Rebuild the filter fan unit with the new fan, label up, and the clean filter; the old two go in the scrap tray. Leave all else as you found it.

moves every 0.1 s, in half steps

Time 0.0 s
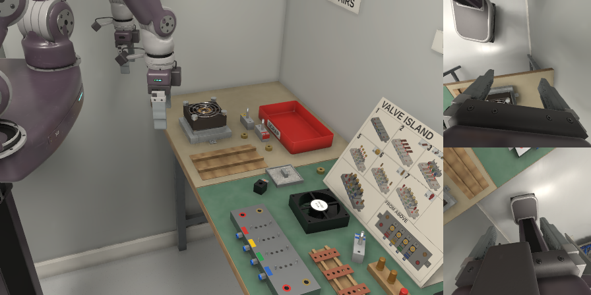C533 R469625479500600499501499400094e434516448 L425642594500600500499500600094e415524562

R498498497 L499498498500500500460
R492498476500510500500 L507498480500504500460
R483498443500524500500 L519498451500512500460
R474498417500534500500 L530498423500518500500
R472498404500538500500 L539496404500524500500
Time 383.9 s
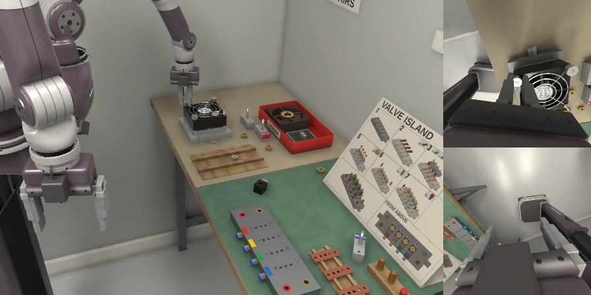C533 R441625385500600500400500493094e422504403 L473675593500600500600500491018e446561564

L499498498500546500500
L497498500500534500500
hold
hold
L497498500500502500512
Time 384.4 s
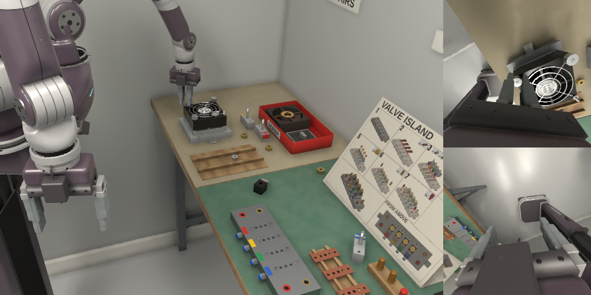C533 R441625385500600500400500493094e422504403 L473675593500600500596500473018e446561564

hold
hold
hold
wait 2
L499482498
L504466492
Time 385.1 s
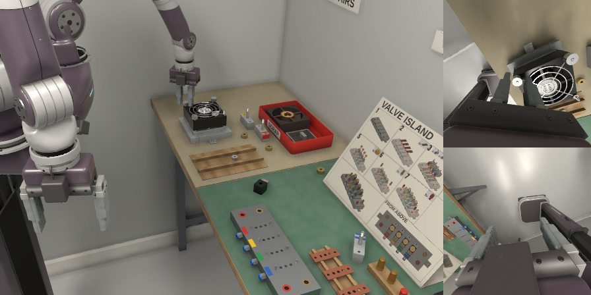C533 R441625385500600500400500493094e422504403 L473674593500600500596500472030e445559564

L527466463500490500500
L551476430500480500500
L566488414500476500500
L570496409500474500500
L570500409500474500500
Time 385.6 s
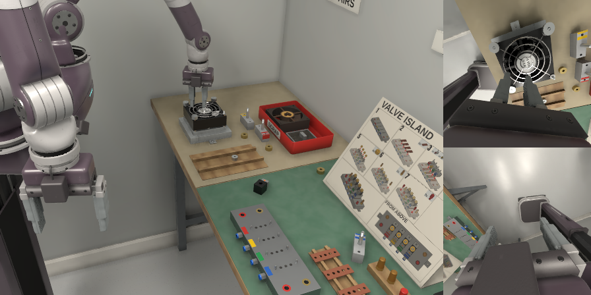C533 R441625385500600500400500493094e422504403 L486669576500600501599500489030e453555553

L569498412499474498500
L568498410497474500500
L568500410499476498500
L568506410499476498500
L566518414499474498500
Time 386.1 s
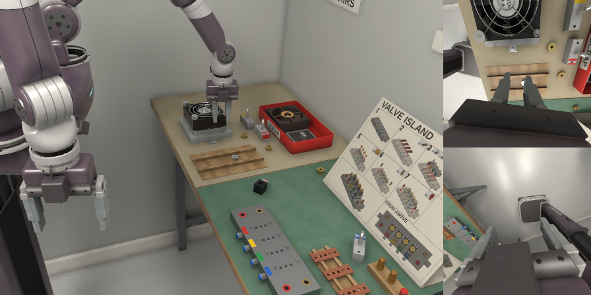C533 R441625385500600500400500493094e422504403 L506669552499600501599500513030e464558538

L556546427499474498500
L543570444499476498500
L524578468498478497500
L507572490498482497500
L500544500499490498500
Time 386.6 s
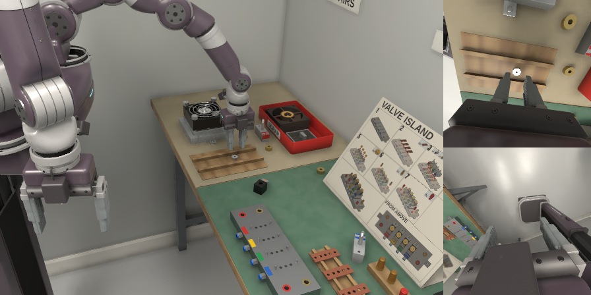C533 R441625385500600500400500493094e422504403 L516686539499600500594501534030e472576531

hold
hold
hold
hold
hold
hold
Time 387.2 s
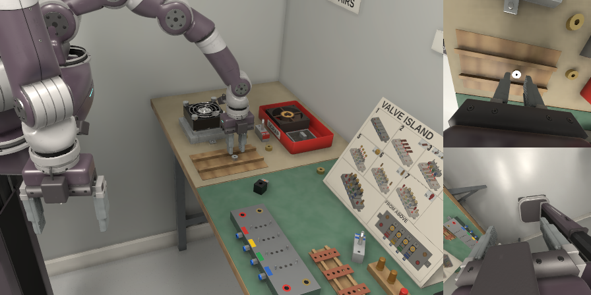C533 R441625385500600500400500493094e422504403 L516688539500600500594500535030e472578531

hold
L496514501
L496530501
L497532502
L498524501
